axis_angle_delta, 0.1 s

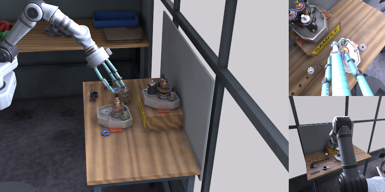R 661 -55 173, 52 -38 -77, -19 -93 32, 53. Base. Camera 519 -1633 1020, 15 86 -49, 99 -16 2

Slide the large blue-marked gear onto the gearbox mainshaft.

position: 0.1 0.0 -0.5; gripper: 4.5
